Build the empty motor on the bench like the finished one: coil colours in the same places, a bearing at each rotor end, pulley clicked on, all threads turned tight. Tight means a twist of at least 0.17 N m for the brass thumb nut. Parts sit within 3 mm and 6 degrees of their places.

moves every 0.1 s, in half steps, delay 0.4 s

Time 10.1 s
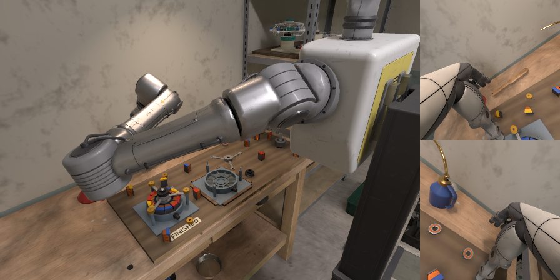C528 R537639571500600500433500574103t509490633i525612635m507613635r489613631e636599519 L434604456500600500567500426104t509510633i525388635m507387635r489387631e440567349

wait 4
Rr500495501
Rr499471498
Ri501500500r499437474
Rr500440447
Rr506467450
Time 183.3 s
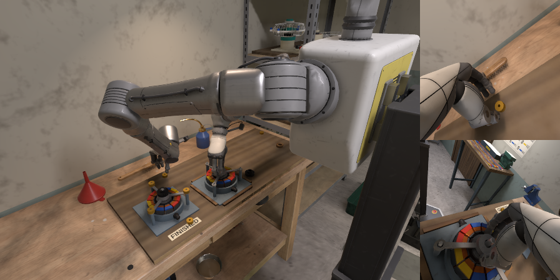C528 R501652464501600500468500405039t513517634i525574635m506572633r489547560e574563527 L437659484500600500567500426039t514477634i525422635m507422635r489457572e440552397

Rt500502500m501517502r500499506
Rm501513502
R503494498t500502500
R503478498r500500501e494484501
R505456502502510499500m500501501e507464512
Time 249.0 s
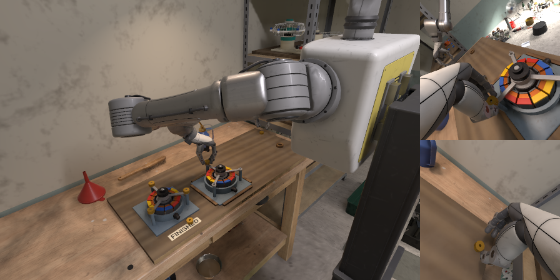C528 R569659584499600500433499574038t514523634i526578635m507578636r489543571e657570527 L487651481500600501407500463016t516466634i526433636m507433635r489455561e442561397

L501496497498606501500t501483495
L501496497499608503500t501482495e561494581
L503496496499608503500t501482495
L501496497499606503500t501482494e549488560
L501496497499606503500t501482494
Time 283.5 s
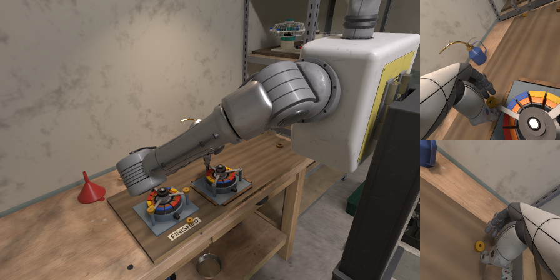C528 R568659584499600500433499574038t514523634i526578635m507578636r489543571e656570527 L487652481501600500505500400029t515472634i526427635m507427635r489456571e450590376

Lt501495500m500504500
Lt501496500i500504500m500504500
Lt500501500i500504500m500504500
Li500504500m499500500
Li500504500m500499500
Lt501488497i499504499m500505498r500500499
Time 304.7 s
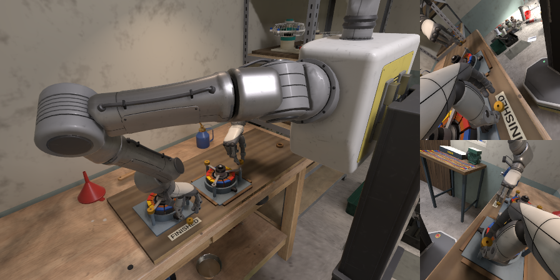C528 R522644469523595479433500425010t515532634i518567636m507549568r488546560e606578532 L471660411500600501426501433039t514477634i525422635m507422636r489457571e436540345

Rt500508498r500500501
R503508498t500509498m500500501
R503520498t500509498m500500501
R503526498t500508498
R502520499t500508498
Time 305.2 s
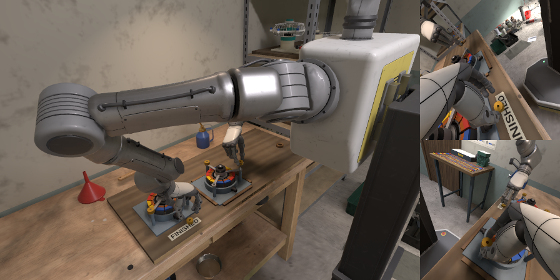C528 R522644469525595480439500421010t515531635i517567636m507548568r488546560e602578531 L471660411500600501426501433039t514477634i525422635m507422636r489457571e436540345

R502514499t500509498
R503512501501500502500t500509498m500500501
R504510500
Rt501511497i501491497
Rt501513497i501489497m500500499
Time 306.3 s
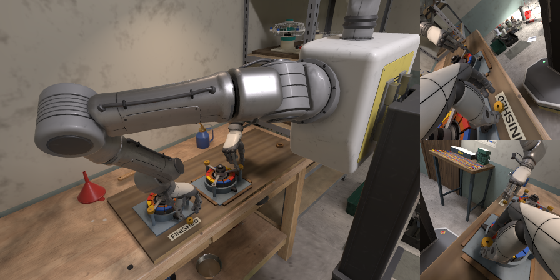C528 R522651469525595480439500421010t515531634i517566635m507548569r488546561e602581529 L471660411500600501426501433039t514477634i525422635m507422636r489457571e436540345

R505502502500534500500t501518495
R505504502500536500500t501518495e540514498
R505504502501538502500t501518495
R505504502501538502500t501518495
R505504502498538501500t501518495
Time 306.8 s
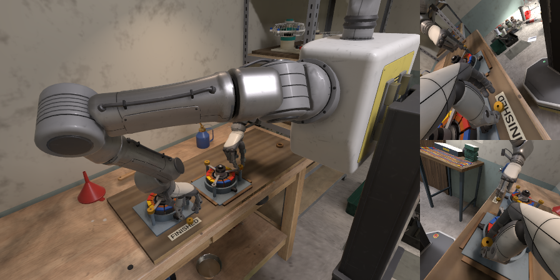C528 R522650469522595477427500432010t515531634i517566636m507549568r488546560e607582530 L471660411500600501426501433039t514477634i525422635m507422636r489457571e436540345

R505504502498538501500t501518495
R505504502500540500500t501518495
R507504501500540500500t501518495
R506504499500538500500t501518495
R506504499501538502500t501517495
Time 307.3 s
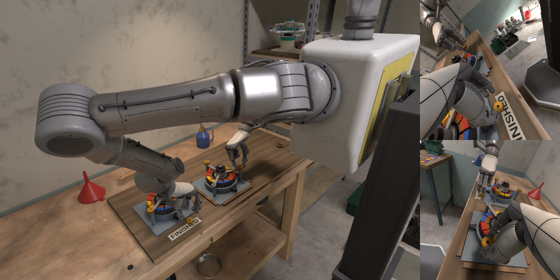C528 R522651469512595470408500460010t515531634i517566636m507549568r488546560e618588527 L471660411500600501426501433039t514477634i525422635m507422636r489457571e436540345

R504504500501538502500t501517495
R506502499500538500500t501517495
R506504499500540500500t501518495
R506504499502540499500t501517495i503484494
R506502499502538499500t501517495
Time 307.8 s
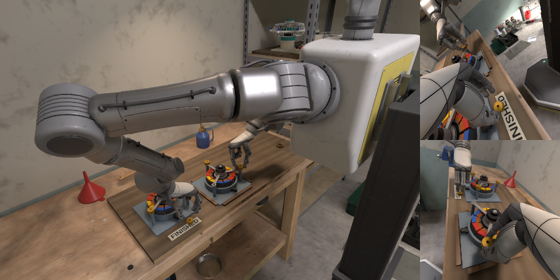C528 R522651469501595468400499494010t515531634i517566636m507549568r488546560e630601518 L471660411500600501426501433039t514477634i525422635m507422636r489457571e436540345

R506504499500538500500t501517495
R506504499500538500500t501517495
R506502499500540500500t501517495
R506502499500540500500t501517495
R506502499503540501500t501517495e497536437
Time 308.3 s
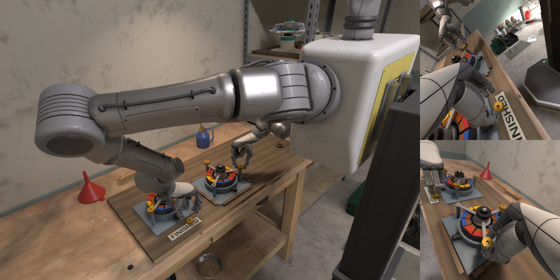C528 R523651469491595469404500529010t515531634i517566635m507549568r488546560e636614503 L471660411500600501426501433039t514477634i525422635m507422636r489457571e436540345

R505502497503536501500t501517495
R503502498500530500500t501517495
R504502500500520500500t501517495
Rt501517496
Rt501517496
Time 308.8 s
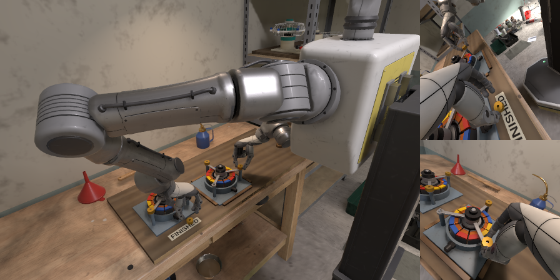C528 R523651469480595475420499560010t515532634i517566635m507549568r488546560e638625486 L471660411500600501426501433039t514477634i525422635m507422636r489457571e436540345

Rt501517495
Rt501517495
Rt501509498i501492498
Rt500500501i500499500
Rt500499500i500501500
hold
Rt500500499i500501499
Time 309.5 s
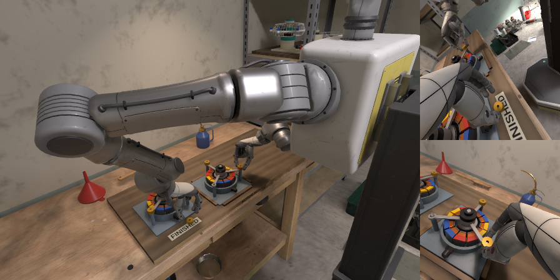C528 R523651469477595477428499569010t515531635i517567636m507549568r488546560e637629479 L471660411500600501426501433039t514477634i525422635m507422636r489457571e436540345

Rt500499500i500501500
Rt499495500i500505500m500500501r500500501
Rt499493500i499508500m500499505r500498505
Rt499496500m499499506r501497507
Rm499500506r501498507
Rm500500506r500499506
Rt500501499m500500502r500500504
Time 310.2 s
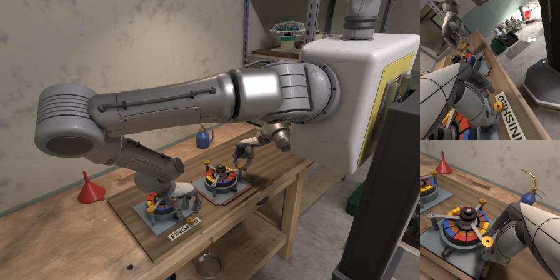C528 R523651469477595477428499569015t515528635i517570635m507549568r488546560e637629479 L471660411500600501426501433039t514477634i525422635m507422636r489457571e436540345

R502492499m500500502
R502480499m500500502
R502474499504500495500
R501476497513500486500m500500502
R499480494519500480500
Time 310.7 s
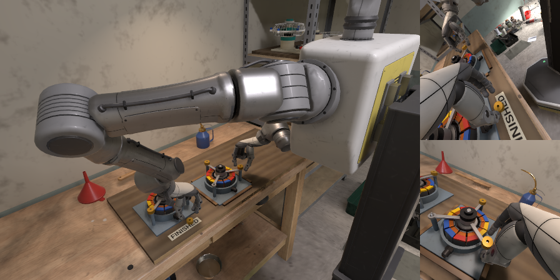C528 R523651469477595477428499569022t514524634i516577635m507548577r489543570e637629479 L471660411500600501426501433039t514477634i525422635m507422636r489457571e436540345

R499482494521500479500m500499501
R499484494522500478500m500499501
R497484495522500478500
R498486497516500484500
R501492497510500492500
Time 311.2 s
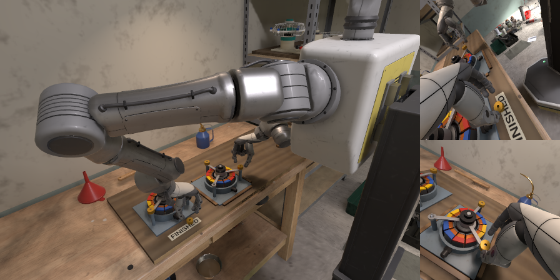C528 R523646469485598485428500569021t514525634i516577635m507548579r489543571e629629480 L471660411500600501426501433039t514477634i525422635m507422636r489457571e436540345

hold
R504500500500500500500
hold
hold
hold
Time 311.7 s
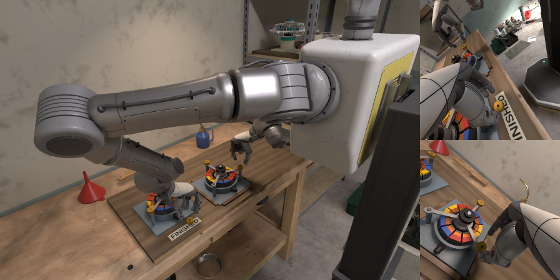C528 R523643469500600500428499569021t514525634i516577635m507547580r489543571e616629481 L471660411500600501426501433039t514477634i525422635m507422636r489457571e436540345

Rt499496501i500505501m499500504
Rt497486502i501516502m499503522
Rt496474501i504524501m498526545
Rt496472499i507526499m498551547
Rt497480497i507519498m501559529
Ri505510498m502537508
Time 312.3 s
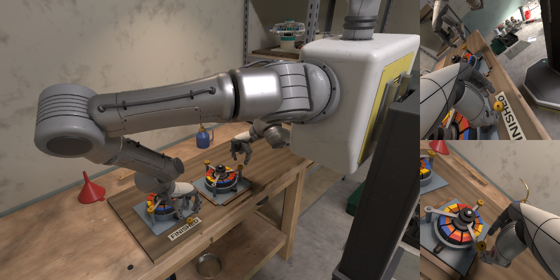C528 R523643469500600500428499569022t514524634i516578636m507546581r489543571e616629481 L471660411500600501426501433039t514477634i525422635m507422636r489457571e436540345

Rm502519500
hold
Rt500499500
R504498500500498500500t501504501i500498501m500497501
R504498500500490500500t501508501i500495501m500493501
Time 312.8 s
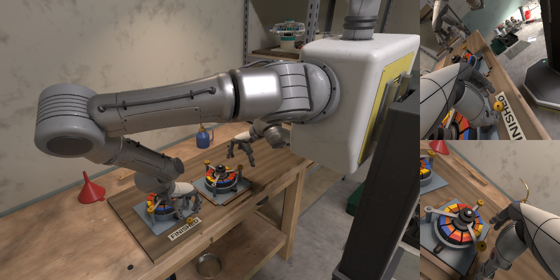C528 R523643469500600500428499569101t509491633i524611635m506606636r489543571e616629481 L471660411500600501426501433039t514477634i525422635m507422636r489457571e436540345

R504498500500476500500t502511500i500492500m500490500e515484535
R504498500500442500500t502511500i500491500m500489500
R504498500500408500500t502510500i500491500m500489500e546432616
R504500500498392501500t502510500i500490500m500490500
R504498503498388501500t502510501i500490500m500490500
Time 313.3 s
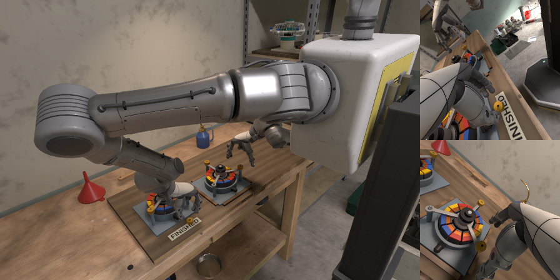C528 R523643468500600500426500567098t509495634i525610636m507609636r489543571e616629482 L471660411500600501426501433039t514477634i525422635m507422636r489457571e436540345

R503496501498388501500t502511500i500490499m500490499
R502496499497388499500t502510500i500490500m500489500
R502496499497388499500t501509500i500490500m500489500
R501494502496390500500t501508500i500490500m500495500
R501494502497390499500t500502500i500495500m500495500e395374554
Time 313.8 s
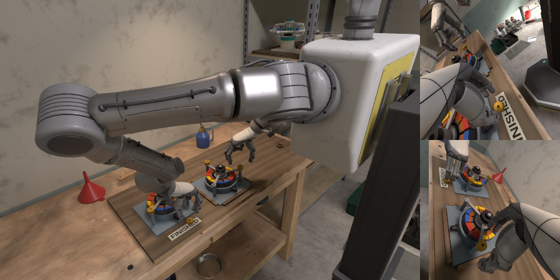C528 R523643468500600502400500494065t512511634i525593636m507592636r489543571e625611509 L471660411500600501426501433039t514477634i525422635m507422636r489457571e436540345

R501494502497390499500t500503500i500495500
R502496499498388497500i500499500m500497500e385444500
R501494497498386497500t500499500i500499500
R503494496498386497500t500502500i500499500m500499500
R501496497499388498500t500501500
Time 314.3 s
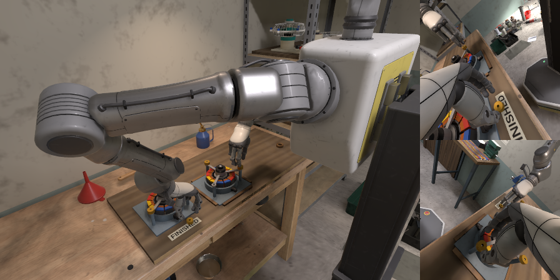C528 R523643469499600502453501412038t514524634i525578635m507579635r489543571e608576533 L471660411500600501426501433039t514477634i525422635m507422636r489457571e436540345

R502498499501388497500
R503498498502388499500e398480452
R503496498502386499500
R502498499503386498500
R502498499503388498500e426472454
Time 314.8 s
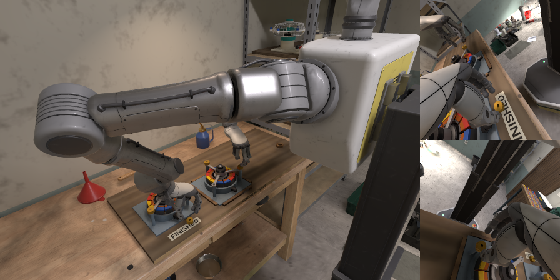C528 R523643468499600500552501414034t514526634i525576635m507576635r489543571e580567529 L471660411500600501426501433039t514477634i525422635m507422636r489457571e436540345

R503498498503388501500e427450456
R502498499503388501500e430430456
R502498499502394499500e441434460
R503508498502434499500
R504522500502476499500
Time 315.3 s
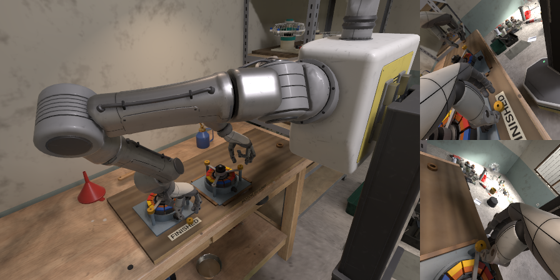C528 R523643468499600499600501500033t514526634i525576635m507575635r489543571e558562517 L471660411500600501426501433039t514477634i525422635m507422636r489457571e436540345

R504528503
R503526501
R503520498
R503514498
hold
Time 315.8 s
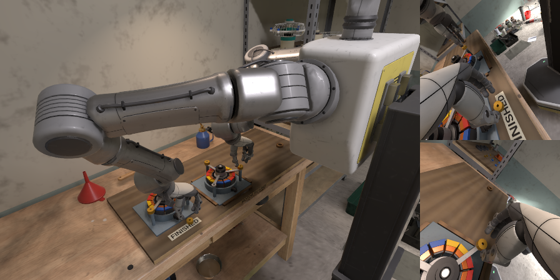C528 R523645468500600500576500565033t514526634i525576635m507575635r489543571e547551510 L471660411500600501426501433039t514477634i525422635m507422636r489457571e436540345

R503502501
R503500501
hold
Rt500502500i500498500m500498500
R503496501501504502500t501505500i500495500m500495500
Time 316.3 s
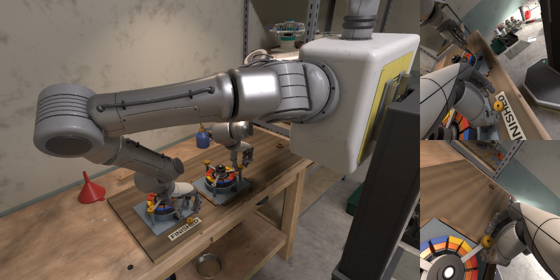C528 R523650468500600500576500565033t514526634i525576635m507575635r489543571e547555509 L471660411500600501426501433039t514477634i525422635m507422636r489457571e436540345

R501496502501508502500t501508500i500492500m500492500
R501498502500510500500t501507500i500493500m500495500
R503498501500514500500i500495500m500495500
R503498501500518500500t500501500i500499500m500499500
R503500501498526501500t501508498i500497499m500496498r500500499
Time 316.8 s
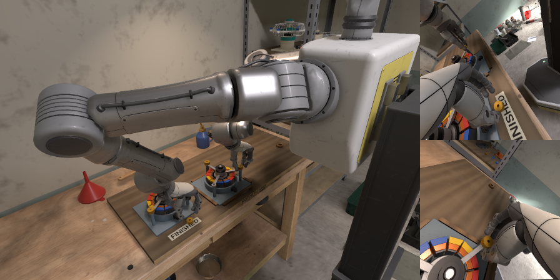C528 R523650469499600501577500564027t515529634i525572636m507572635r489543571e547555509 L471660411500600501426501433039t514477634i525422635m507422636r489457571e436540345

R503500501498556501500t501515496i499494498m500493497r500500497
R504498500500586500500t502518494i499493497m500491496
R503498501500602500500t501516495r500500497e537518530
R503498501498604501500t501517495i499492498m499491497r500500497
R504498500498604501500t501517495r500500497
